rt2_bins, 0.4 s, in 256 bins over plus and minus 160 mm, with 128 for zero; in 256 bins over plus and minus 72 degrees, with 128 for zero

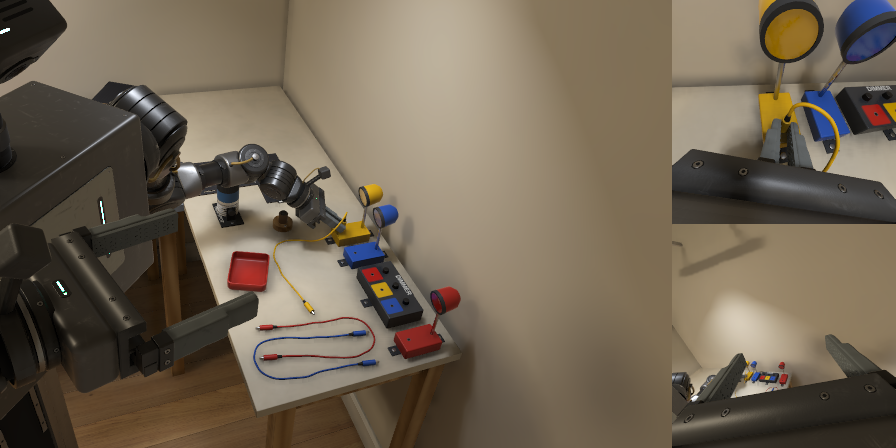R 386 -94 679, 47 88 -7, 88 -47 1, 110. L 264 748 50, 71 33 -62, 42 -91 -1, 11. Base. Camera 579 -396 1022, -21 74 -63, 92 36 12

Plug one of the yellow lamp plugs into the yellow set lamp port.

0 128 128 128 128 128 128 0 127 128 122 129 126 128 252 128 128 128
